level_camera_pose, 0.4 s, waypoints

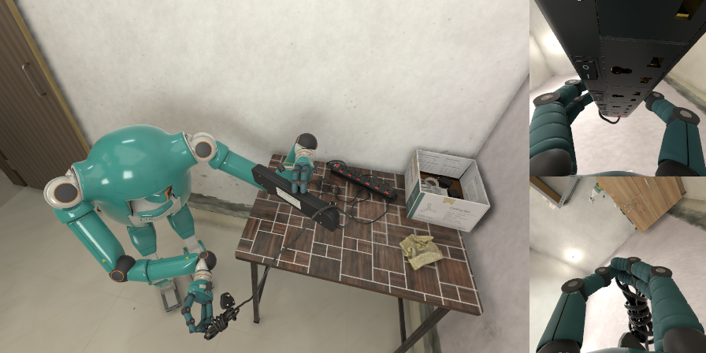R -202 893 308, 1 -10 -99, 68 73 -6, 0, tips 0 -5 142, 12 -1 139, -12 7 140. L 101 597 550, -17 7 -98, 16 99 4, 62, tips 0 40 145, 12 -39 146, -12 -39 147. Camera 972, 0 68 73, 100 0 0
R450723327501490401568573494000t500500500i500500500m500500500 L525649388483507402516599504062t500500500i500500500m500500500

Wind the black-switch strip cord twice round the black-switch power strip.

R455725332510504401572569511000t500509495i500495497m500483490 L514634386476498403511599495047t500469491i500523496m500527494
